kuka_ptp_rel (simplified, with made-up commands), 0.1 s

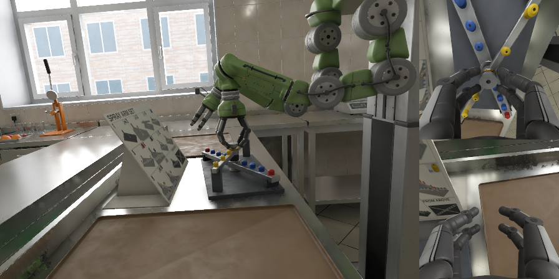R joints -2 -6 50 81 142 106 -117, 628 -199 149, 61 -6 -79, -10 -100 0, 35, tips 18 -25 147, 18 25 147, -18 26 147, -18 -25 147. L joints -17 -13 81 47 115 153 141, 488 78 115, 0 0 -100, -99 -16 0, 30, tips 18 23 147, 18 -23 147, -18 -23 147, -18 23 146. Torso joints 732. Base. Camera 537 1016 327, 3 -98 -20, -100 -2 -7

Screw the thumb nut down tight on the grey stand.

L: PTP_REL {A1 -0.12, A2 -0.27, A3 -0.59, A4 1.32, A5 -0.29, A6 0.21, A7 2.05}
L: GRIP(30.5)
